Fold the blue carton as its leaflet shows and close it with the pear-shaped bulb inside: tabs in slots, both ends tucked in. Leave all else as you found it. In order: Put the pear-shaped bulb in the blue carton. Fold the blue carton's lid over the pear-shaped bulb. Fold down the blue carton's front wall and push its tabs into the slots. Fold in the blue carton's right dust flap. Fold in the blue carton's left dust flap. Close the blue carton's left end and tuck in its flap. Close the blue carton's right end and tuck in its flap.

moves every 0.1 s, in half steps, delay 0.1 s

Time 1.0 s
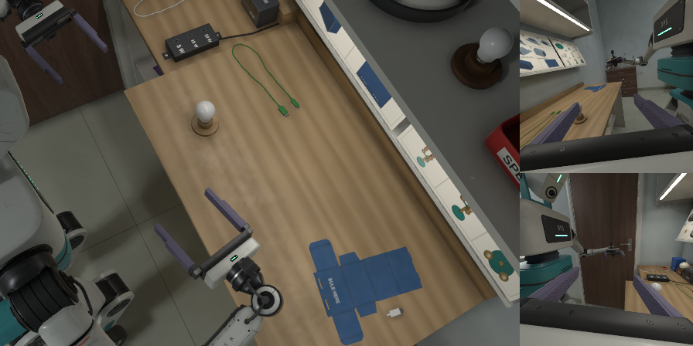C566 R485770347433507574574519565128e476779246 L419787445570509429429502430128e319788439

hold
R500506500 L500506500
R500520500e500518500 L500520500e500518500
R500536500e500536500 L500536500e500536500
R500544500e500544500 L500546500e500544500
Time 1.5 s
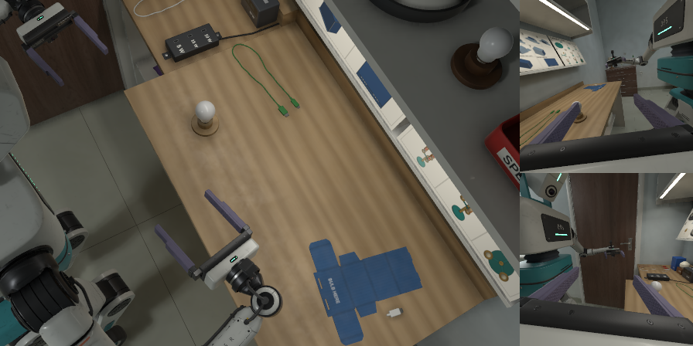C566 R485773347433507574574518565128e476781247 L419790445570509429429502430128e319789439

R500544500e499544502 L500546500e501544498
R500542500e500542500 L500542500e500540500
R500530500e503536499 L500528500e498536504
R500512500 L500512500
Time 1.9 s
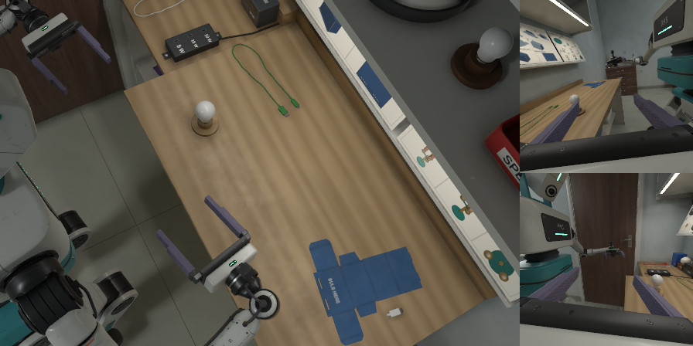C566 R485783347433507574574519565128e476791247 L419800445570509429429502430128e319799439

hold
hold
hold
hold
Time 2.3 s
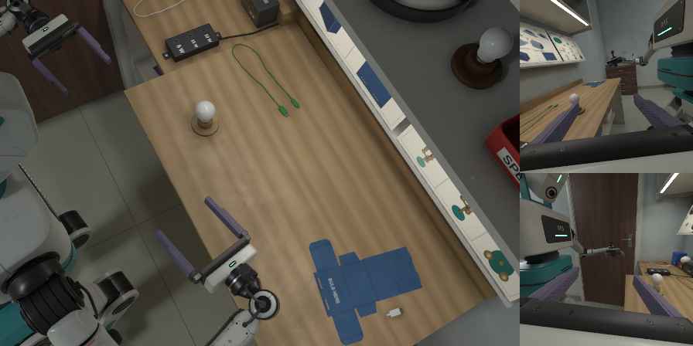C566 R485784347433507574574519565128e476793246 L419800445570509429429502430128e319801439

B500500499
B502500493
B504500481
B507500468
R501502498 L503500499 B510500456
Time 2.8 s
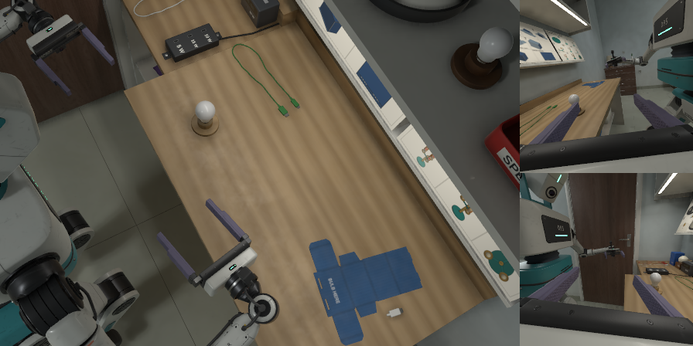C566 R486784345435507576575519563128e475793244 L422800444568509428427502432128e323801441

B512499445
B514499437
R501500498 B515499431
B515499428
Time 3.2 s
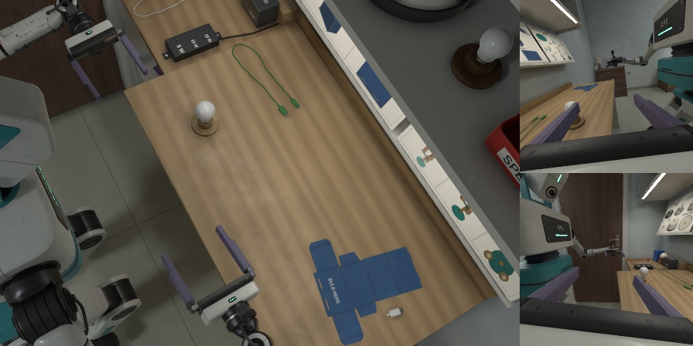C566 R491784330448507585585518550128e463793233 L445800439555509417417502445128e346801452

B516499427
B516499429
L502500500500500500500 B514499434
R498500500 B513499440
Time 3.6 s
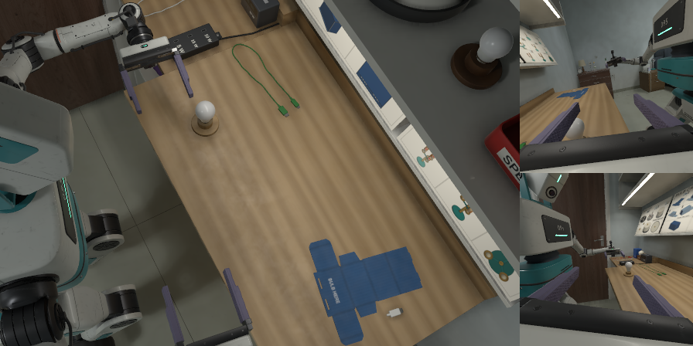C566 R494784309469507595594519529128e445793221 L473800426535509407406502465128e380801461

B511499449
R500500502 B509500460
L498500502 B506500472
B503500485
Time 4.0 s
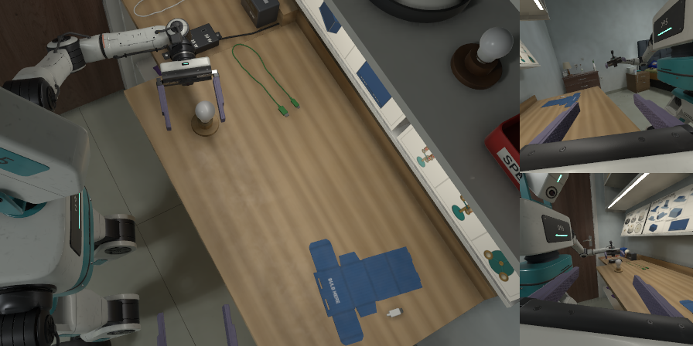C566 R493784294485507599597519514128e430793215 L491800412520509402402502481128e405801462

R500500502 L498500502
hold
hold
hold
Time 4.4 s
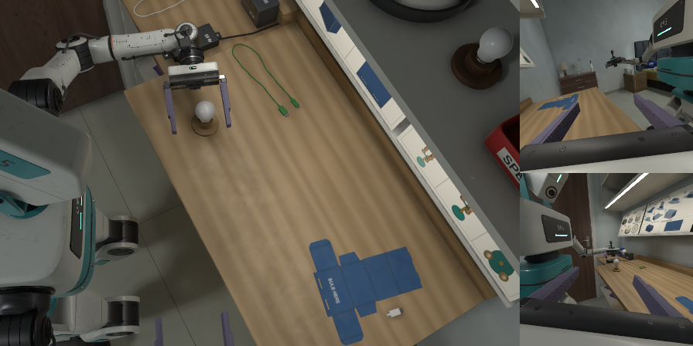C566 R492784292487507599598519512128e428793214 L493800410517509402402502483128e408801462

hold
R525508509492514503500 L492494537511490505490
R552516519486528503500 L485486572519482508481
R558518520482532504500 L480484582521480510500
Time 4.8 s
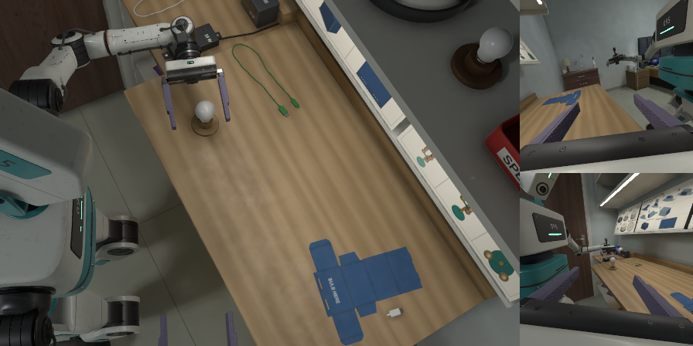C566 R498785294497512599598520501128e427792213 L492799418524517404403501476128e403796466

R562520518483532506500 L483486584523478510471
R562520518485534506500 L483484584523480510500
R560518518484534504500 L480484582521480510481
R560520518483534506500 L482490578521480510500
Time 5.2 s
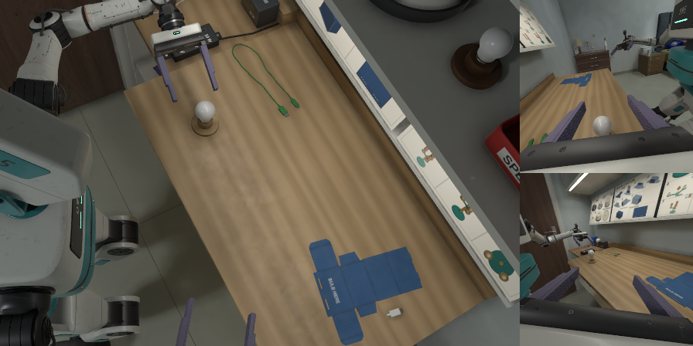C566 R511790298520525595594523474128e427787211 L488795437537535414408499460091e393786470

R560518516483534506500 L485500568519482508497
R560518514483534506500 L495524545515488506500
R560520514483534506500 L500550522509492505500
R560520514482532504500 L508570499504496502500
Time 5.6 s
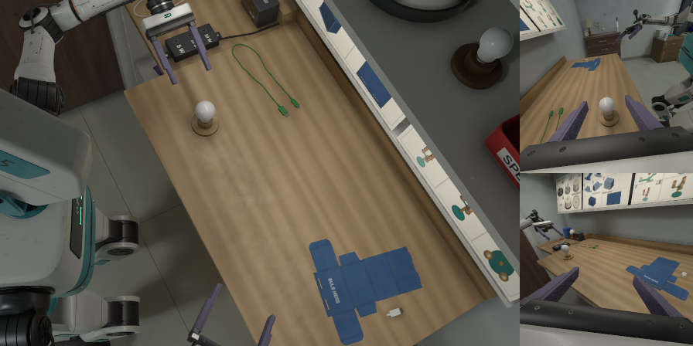C566 R524794302541539582583522448128e432779209 L486800448544546423413500450088e390786470

R558518514482532504500 L510576485
R556518512482534504500 L509548487
R556516512484534504500 L504516496
R558516512485534506500
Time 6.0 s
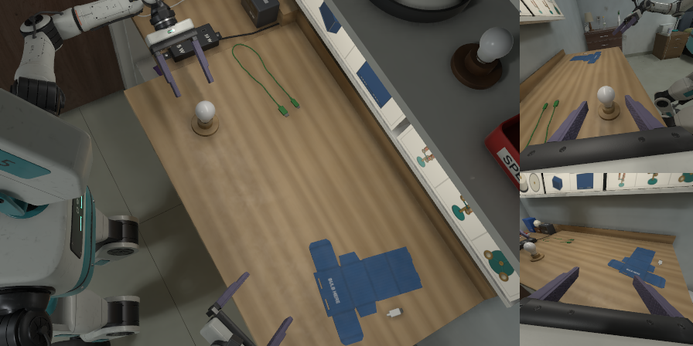C566 R535798304556549567569516430128e440779211 L488811445544547423413500450088e390789468

R557518510483534506500
R557516510482534504500
R555516510482532504500
R553520510484532504500
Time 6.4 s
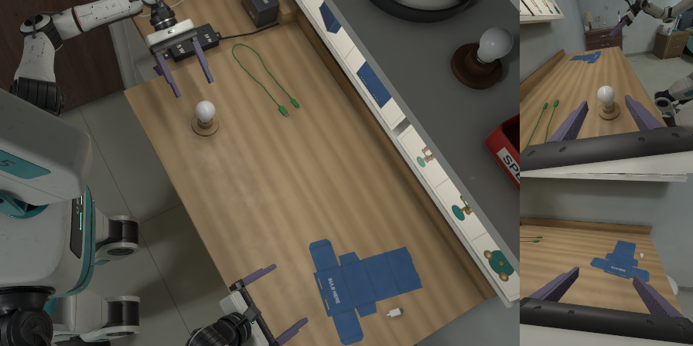C566 R548801307568558544549509413128e454787222 L488811445544547424413500450088e390789468

R551524509484530504500
R543542510488522503500
R535562508492514503500
R529582507496508500500
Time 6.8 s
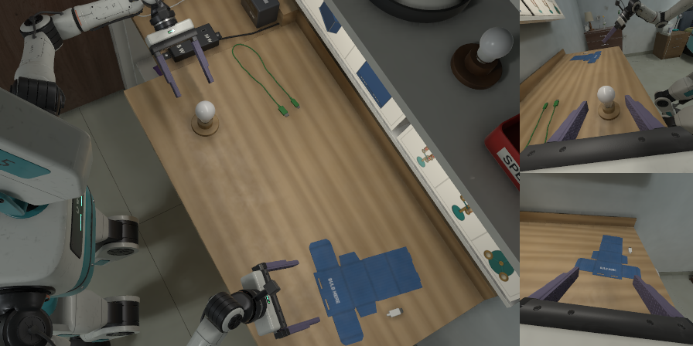C566 R559809309573564524531501405128e466792236 L488811445544547424413500450088e389789468

R525588507
R513558505500500500500
R502518502
hold
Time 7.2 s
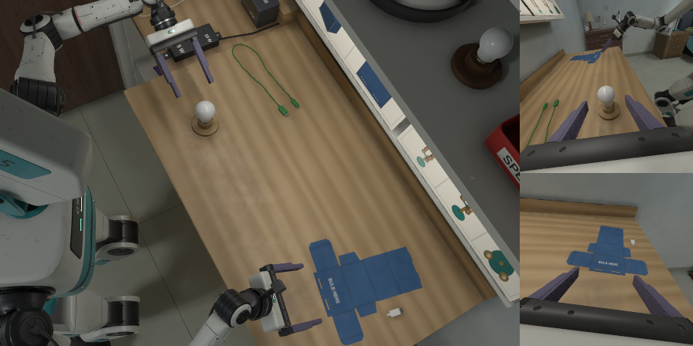C566 R563823310573564522528500404128e466798241 L488811445544547424413500450088e389789468

hold
hold
R531516505 L513514474
R559532510 L529528449
R560546512 L534534442500500502500
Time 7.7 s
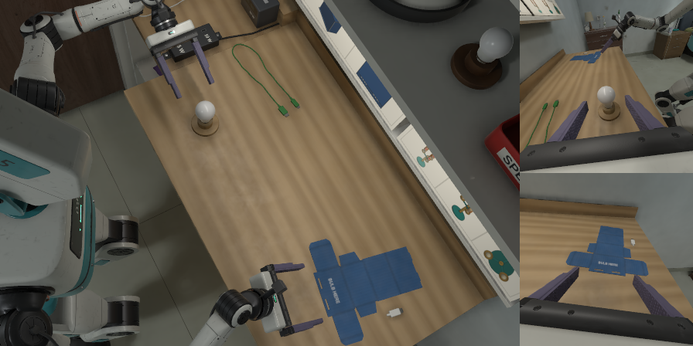C566 R566825311573564522528500404128e466798242 L489812443544547424413500450088e390790468

R545550511 L531532447500500500492
R525540505 L522522459
R508526501 L514514476
R500514500 L507506491
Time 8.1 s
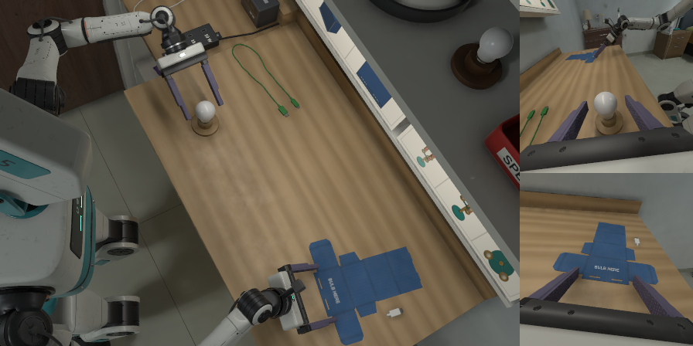C566 R576835313573564522529500404128e469800249 L496819431544547423413500450080e393793467

L502502498
hold
R498506500500500502483 L500500500500500502466
hold
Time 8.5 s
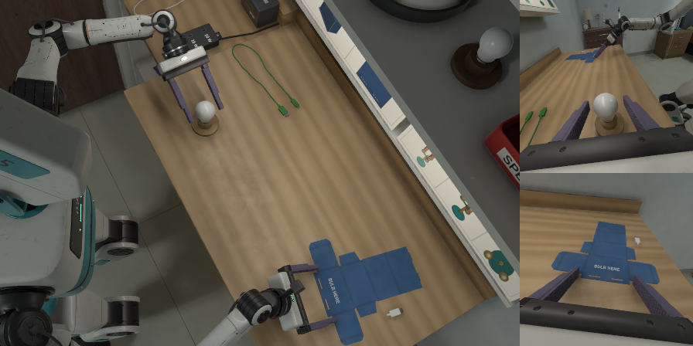C566 R576836313574564522528500404128e469801249 L496820430544547423413500450070e393793467

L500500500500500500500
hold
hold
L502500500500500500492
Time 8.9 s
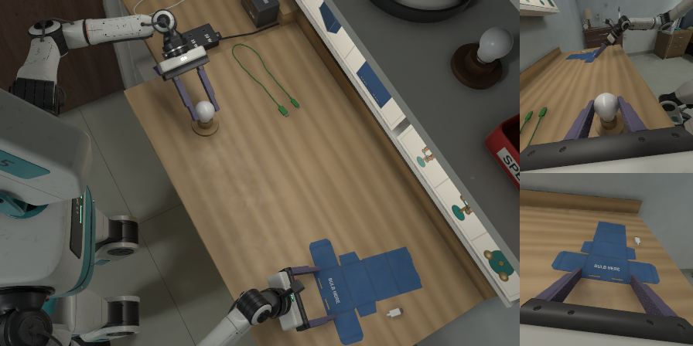C566 R576836313574564522528500404115e469801249 L496819430544547423413500450054e393793467

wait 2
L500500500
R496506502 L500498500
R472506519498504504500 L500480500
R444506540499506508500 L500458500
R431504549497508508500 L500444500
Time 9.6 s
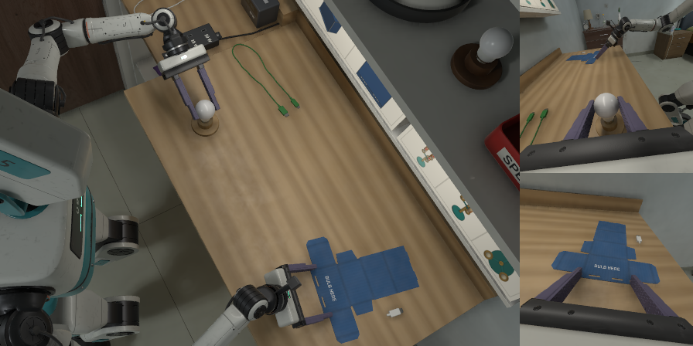C566 R572835316574565520526500404115e469801250 L496816430544547424413500450054e393792467

R429506550497508512500 L502440496
R431504549497508512500e511502525 L507446475502498502500
R431504553497506512500e522484516 L515456452504494504500
R433504549499506510500e528478517 L523470433507492505500
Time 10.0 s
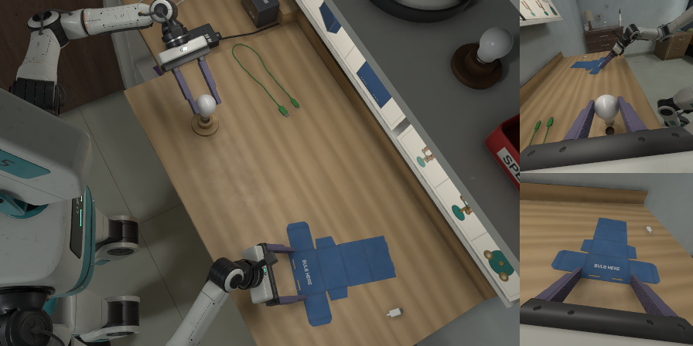C566 R556836327571569514520500402115e468805255 L497804427544549425414500449054e394787470

R433506547499506510500e527480523 L526482421509490505500
R435504547497508510500e523486532 L527484417509490505500
R435504547499508510500e518492538 L526486419509492505500
R444504540499506510500e516494537 L523488433506492503500e542440518
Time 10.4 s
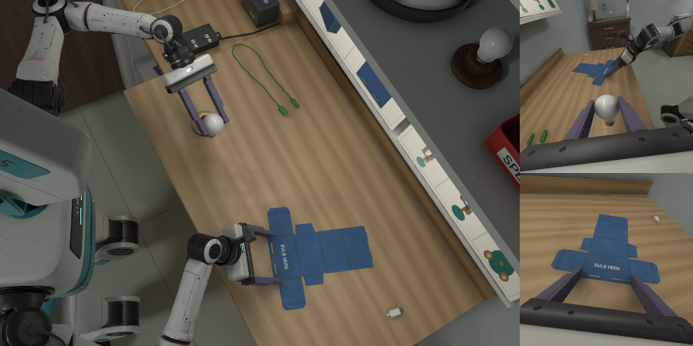C566 R542836337567573509514500401115e473801260 L503800409546556432418499443054e399777474

R453504535499504510500e512498533 L519490448504492504500e540498502
R459504530499502508500e511496529 L517490450504494504500e549546489
R455504535499504510500e517486532 L520490442504494504500e568562479
R442504542499506510500e523478544 L525488427507492505500e591560468
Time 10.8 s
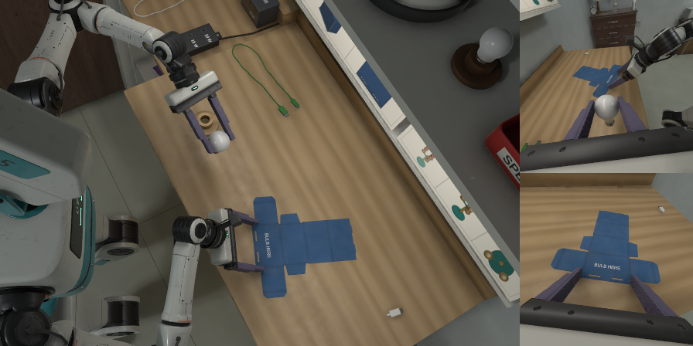C566 R530836346563577506509500400115e478799269 L507797394548561437421499438054e413778474

R435504549499508508500e524474552 L522488437507492505500
R433504549499508508500e522472556 L511494471504496502500
R446504540499504508515e515478545
R474504519e506490521
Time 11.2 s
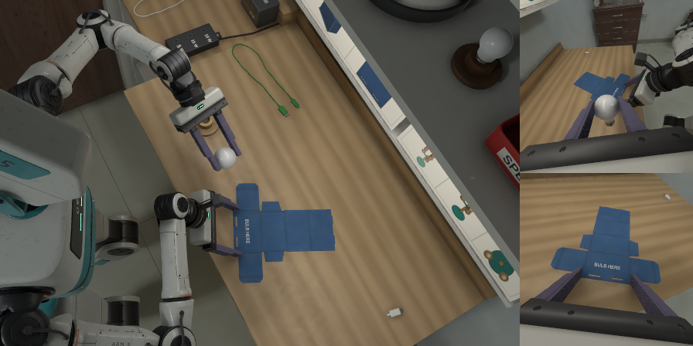C566 R518836355560580502504500400115e481795278 L510796386549565441423500436054e425783470

R494504503500500502500 L500500500
hold
hold
hold
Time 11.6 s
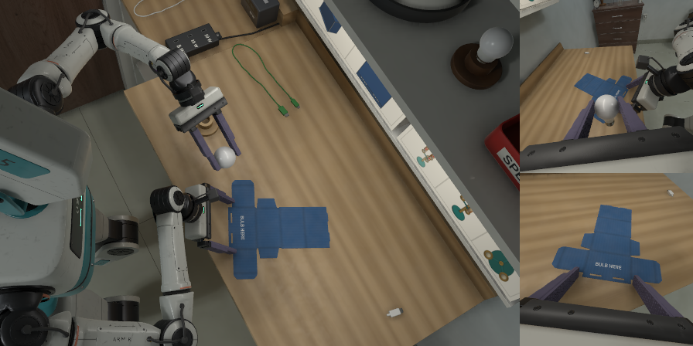C566 R515836356559581502504500400128e482793281 L510796386549564441423500436054e424783470

hold
hold
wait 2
R504484496e510482499
R499448494500498500500e529442493
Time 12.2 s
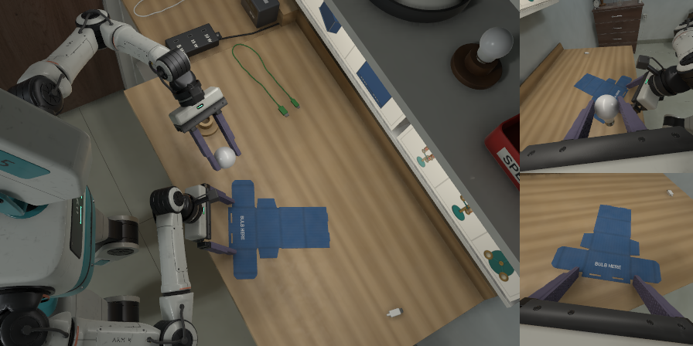C566 R515836356559581502504500400128e482793281 L510796386549564441423500436054e424783470

R505438485500488500480e537422468
R517466470500474500500e525430431
R526490461500466502462e507454409
R528496461500464502500e492472408
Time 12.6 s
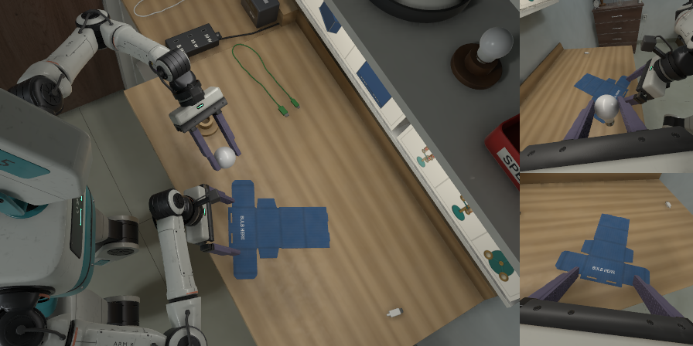C566 R517827352558581508514500401128e488780273 L510796386549564441423500436054e424783470

R528496461500464502460e484478409
R528496461500464500479
R528496461500466500483
R528496463502466498500
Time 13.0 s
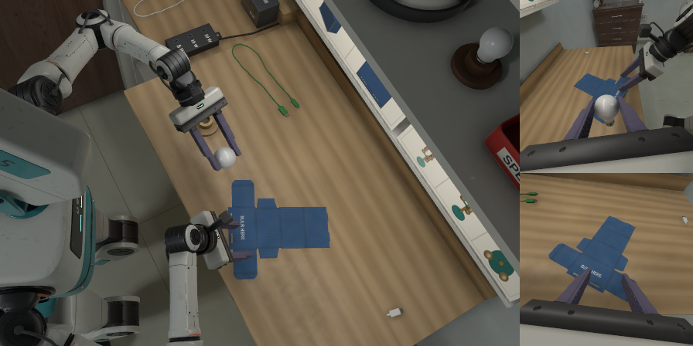C566 R523826343553581523541500409074e485774253 L510796386549564441423500436054e424783470

R528496465502466496487
R529498467504466496500
R531498471505466493489
R531498473505468491500
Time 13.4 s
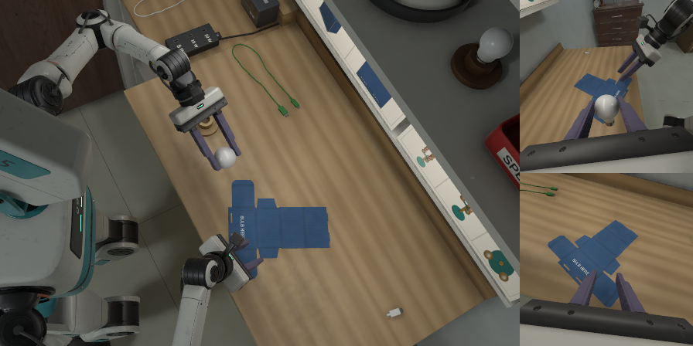C566 R529825336547580538563500423046e478771238 L510796386549564441423500436054e424783470

R532498477505468489492
R532498479507468487500
R532498479509468487493
R534498480510468485500
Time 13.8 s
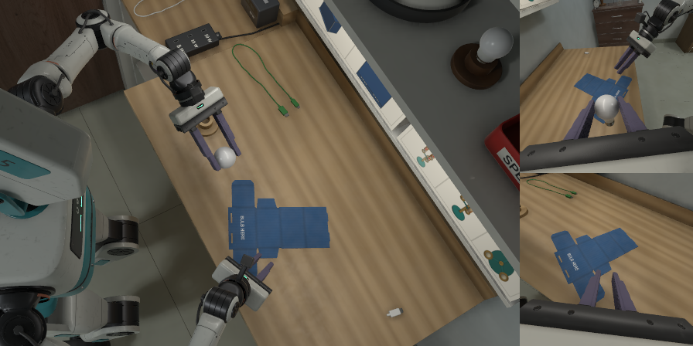C566 R536825330542574552580497440027e472769229 L510796386549564441423500436054e424783470

R534498482510470485494
R534498482510470485500
R534498482510470483495
R534498482510470483500
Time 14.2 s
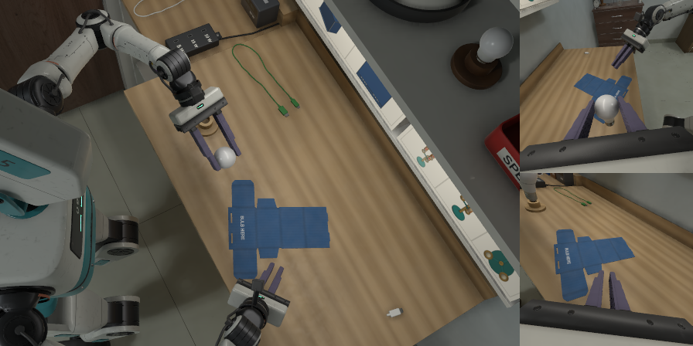C566 R544824326535565567591491460014e469771226 L510796386549564441423500436054e424783470

R532498483510468483493
R532498483510468483500
R523498488509476487500
R510498495
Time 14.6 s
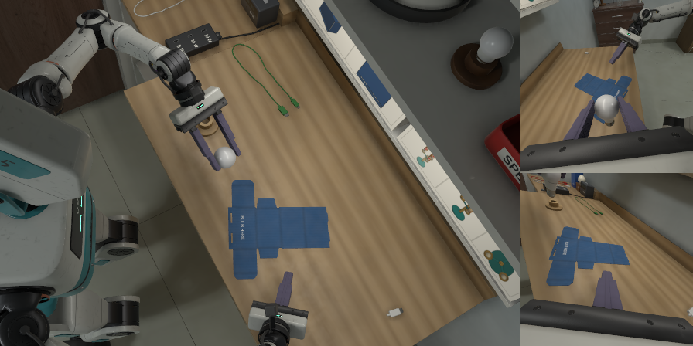C566 R552824321525555579597482482000e470778230 L510796386549564441423500436054e424783470

hold
R500500502500500498500
hold
hold
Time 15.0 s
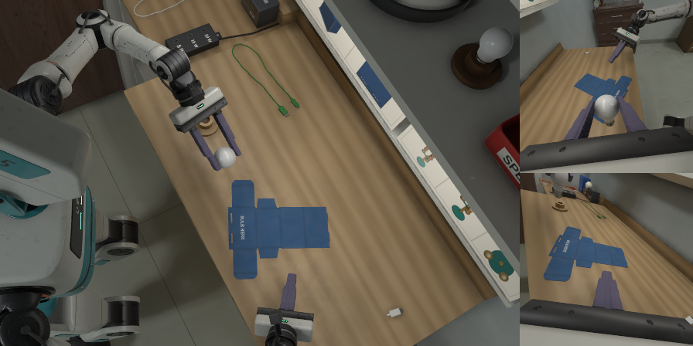C566 R553823321523553582597479486000e471780232 L510796386549564441423500436054e424783470

hold
L505514485513506505500
R500500498500500502500 L509526471525514511500
R500502498 L514530464530516513500
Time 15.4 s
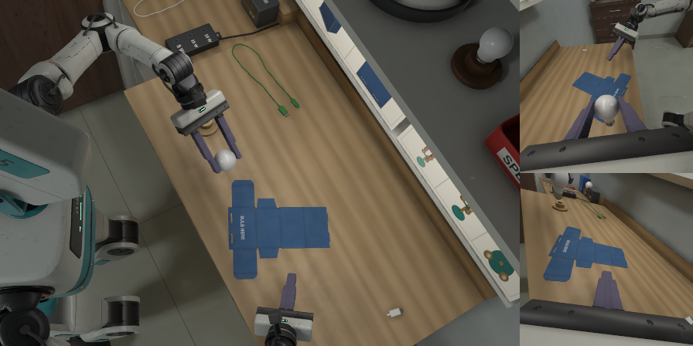C566 R553823321523553581597479486000e471780232 L511798384545569444421502439054e428784468

L513530467532514513500
L511528469531514511500
L511528469529516511500
L513528467530516513500
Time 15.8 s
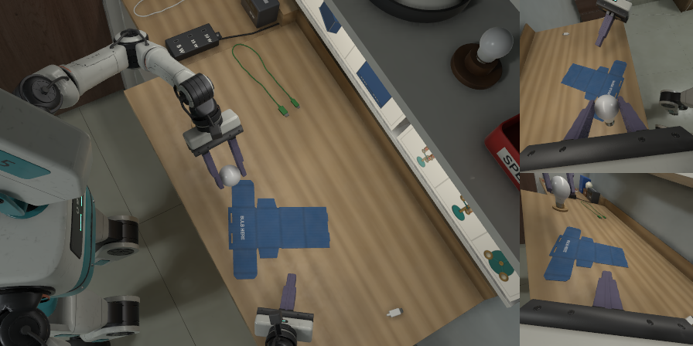C566 R553824321523553582597480486000e471780232 L514806376530586459413507451054e452784454

L513528467530514513500
L513526468529514511500
L511526469529516511500
L511526469529516511500e554466436
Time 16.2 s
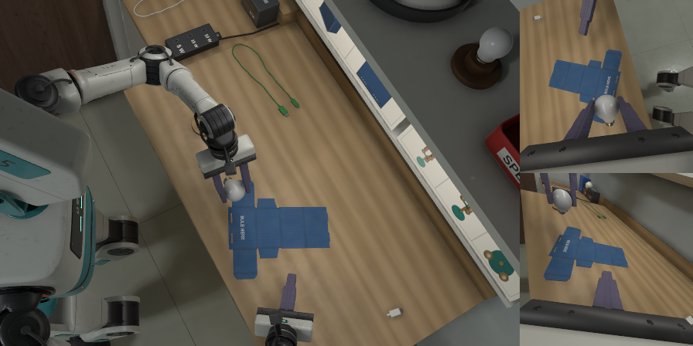C566 R553824321523553581597480486000e471780232 L516811369519595475408508462054e464780443

L513526468529514511500e550456436
L513524470529514511500e545452433
L513524470529516511500e539452430
L513522470527516511500e536454420
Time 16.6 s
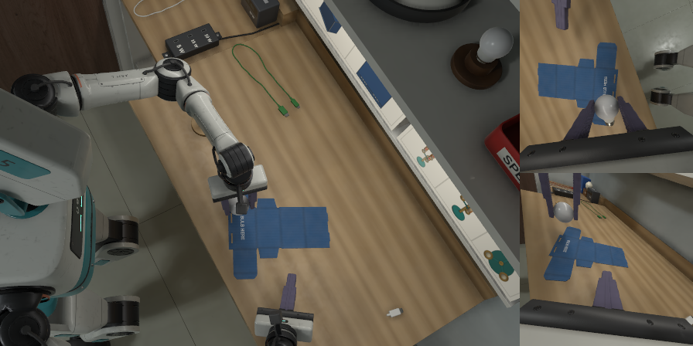C566 R553824321523553582597480486000e471780232 L519818361506600500403506477054e477769424

L513522468527516511500e529458414
L513522468529516511500e522460405
L513520472527514509500e514464406
L508510485517508504500
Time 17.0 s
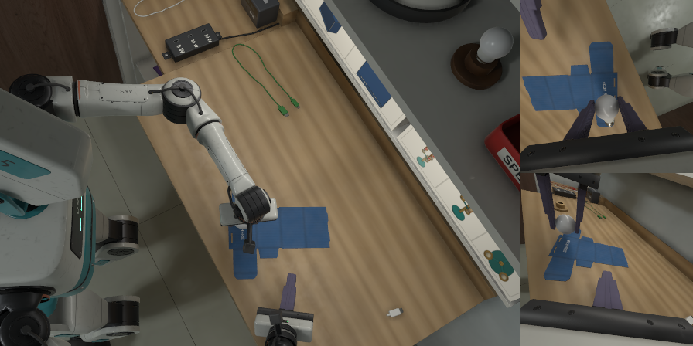C566 R553824321523553582597480486000e471780232 L522822355498598522401500490054e482760403

L504504496
hold
hold
hold
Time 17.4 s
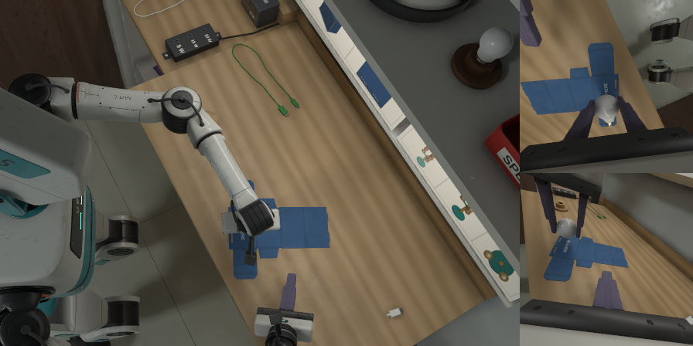C566 R553824321523553582597480486000e471780232 L523823354498597524400501491054e482759401

L504542496
L505576491498500502515
L503558494
hold
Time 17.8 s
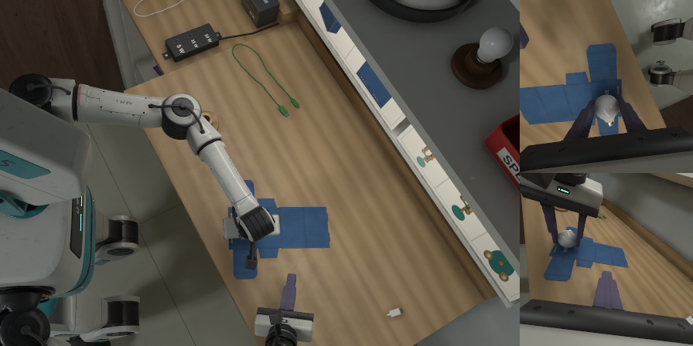C566 R553824321523553582597480486000e471780232 L523833353497597523400499490054e482764399

hold
L500500502498500498500
L501502508484504498500
L500502516470506499500
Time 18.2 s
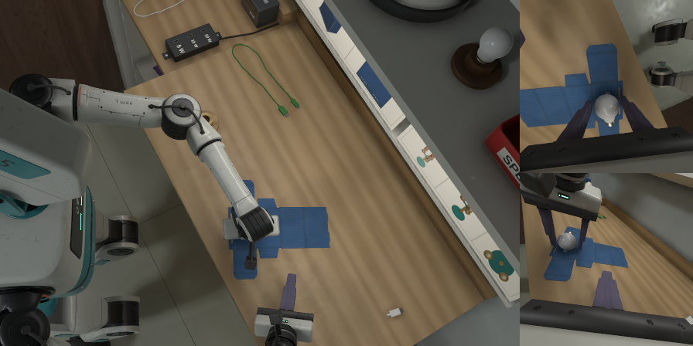C566 R553824321523553582597480486000e471780232 L523834354498598518400500492069e482765403

L498500520466506498500
L496502519464506498493
L496502519464504500500
L498500520464502500484
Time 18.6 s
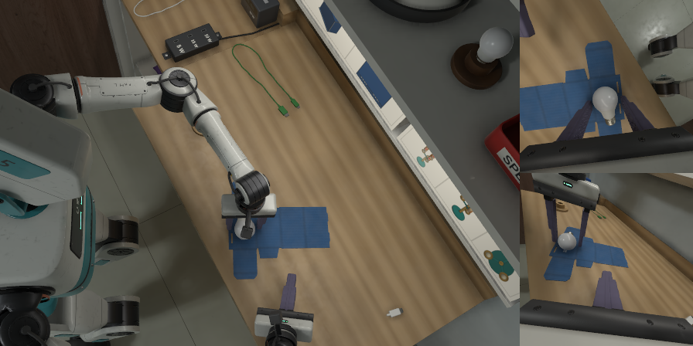C566 R553824321523553582597480486000e471780232 L523834358500600491400500496069e477770424

L498498520464502500500
L498498520464500500491
L498498520464500498500
L498500518464500498491
